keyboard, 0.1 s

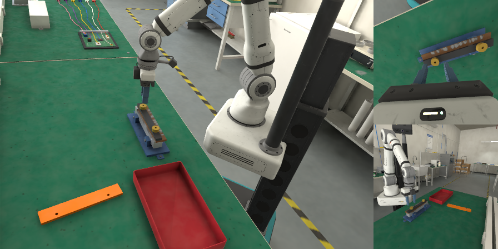R -69 569 922, -1 100 0, 19 0 -98, 42. Base. Camera 689, 9 59 81, 99 -15 0

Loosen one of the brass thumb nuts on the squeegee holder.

> a2 f6 w1 x7
